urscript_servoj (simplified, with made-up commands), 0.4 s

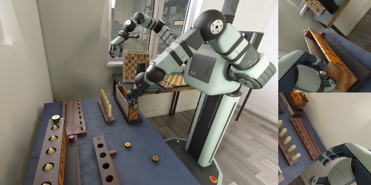R joints 170 61 27 109 56 -19 -62, 473 -349 299, 0 0 -100, 96 27 0, 33, tips 13 16 105, 20 62 106, 6 62 105, -8 33 56. L joints 126 -11 13 92 -34 -18 -60, 462 -58 103, 1 -1 -100, 2 100 -1, 18, tips 13 -25 105, 18 -56 106, 4 -56 107, -8 -34 56. Torso joints 581. Base. Camera 729 503 463, -42 -81 -41, -90 42 10
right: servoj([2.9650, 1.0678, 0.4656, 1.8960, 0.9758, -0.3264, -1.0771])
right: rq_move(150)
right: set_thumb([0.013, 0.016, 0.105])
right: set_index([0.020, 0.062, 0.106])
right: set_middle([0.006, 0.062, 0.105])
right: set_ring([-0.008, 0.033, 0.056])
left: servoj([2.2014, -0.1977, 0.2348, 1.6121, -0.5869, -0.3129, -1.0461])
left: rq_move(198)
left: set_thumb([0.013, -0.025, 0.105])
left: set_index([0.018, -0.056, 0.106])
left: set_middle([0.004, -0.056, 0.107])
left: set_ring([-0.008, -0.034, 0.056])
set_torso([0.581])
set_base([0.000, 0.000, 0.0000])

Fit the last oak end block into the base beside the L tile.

right: servoj([2.9658, 1.0683, 0.4654, 1.8966, 0.9762, -0.3262, -1.0771])
right: set_thumb([0.013, 0.016, 0.104])
right: set_middle([0.005, 0.063, 0.105])
left: servoj([2.1802, -0.2027, 0.2308, 1.6048, -0.5846, -0.3009, -1.0538])
left: rq_move(244)
left: set_thumb([0.012, -0.034, 0.103])
left: set_index([0.017, -0.052, 0.105])
left: set_middle([0.004, -0.053, 0.105])
left: set_ring([-0.008, -0.033, 0.056])
set_base([0.000, 0.000, 0.0003])
